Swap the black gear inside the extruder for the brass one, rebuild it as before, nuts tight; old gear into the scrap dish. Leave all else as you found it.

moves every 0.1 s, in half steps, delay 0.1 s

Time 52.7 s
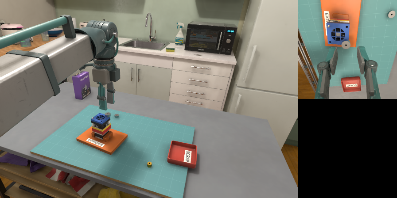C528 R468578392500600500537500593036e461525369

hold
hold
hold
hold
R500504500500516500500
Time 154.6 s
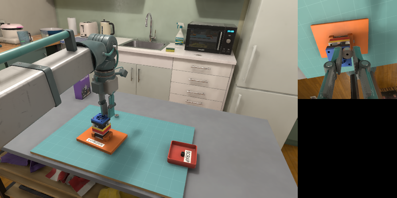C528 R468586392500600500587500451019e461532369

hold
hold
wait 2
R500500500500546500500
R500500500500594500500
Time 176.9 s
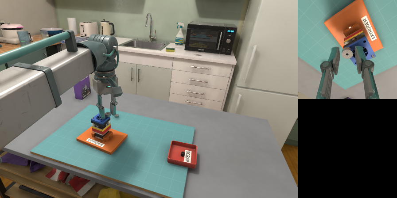C528 R468587392500600500432500426028e461532369

R500500500501352499500
R500500500501352499500
R500500500500352500500
R500500500500352500500
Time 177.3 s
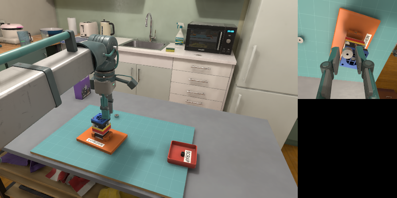C528 R468587392500600500498500400028e461532368

R500500500500352500500
R500500500500360500500
R500500500500398500500
R500500500500442500500
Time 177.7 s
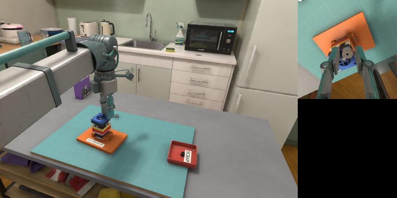C528 R468587392500600500577500436028e461532369

hold
hold
hold
hold
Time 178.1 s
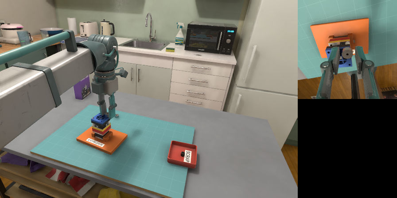C528 R468587392500600500587500450028e461532369

hold
R500500500500500500486
hold
hold
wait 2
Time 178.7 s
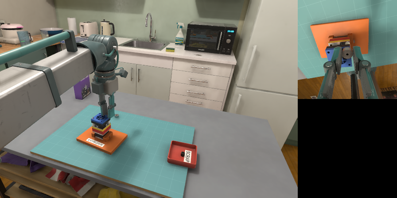C528 R468587392500600500587500450019e461532369

hold
R500500500500524500493
R500500500500568500504
R500500500500610500500
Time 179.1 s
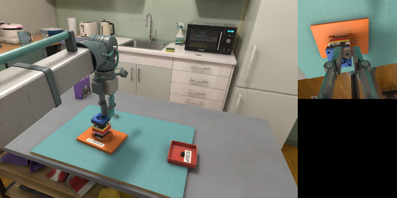C528 R468587392500600500585500448019e461532369

R500500500500636500500
R500500500500646500500
R500500500500648500500
R500500500500650500500
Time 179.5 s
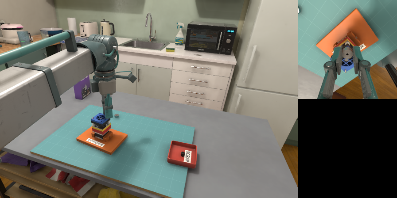C528 R468587392500600500525500403019e461532369

R500500500500650500500
R500500500500650500500
R500500500500650500500
R500500500500650500500
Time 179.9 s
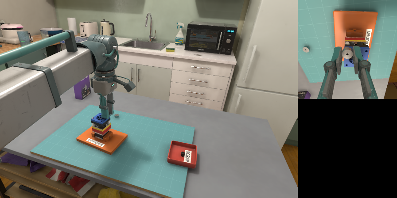C528 R468587392500600500454500411019e461532368

R500500500500652500500
R500500500500652500500
R500500500500652500500
R500500500500650500500
